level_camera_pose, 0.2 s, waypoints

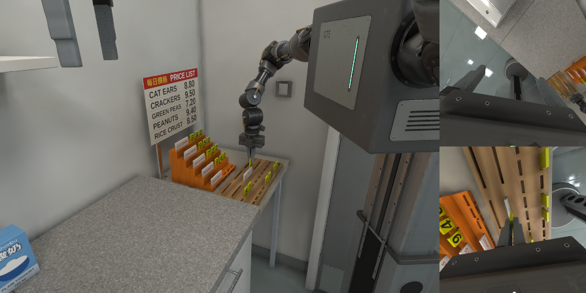R 137 523 1099, -1 100 0, 89 1 -46, 5. L -168 12 359, 0 100 0, -3 0 100, 110. Base. Camera 1435, -1 38 92, 100 2 0
R534631525499600500589501454005 L458503340500600500497500600110 B500500500

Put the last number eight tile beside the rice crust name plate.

R521630528500600500589501454000
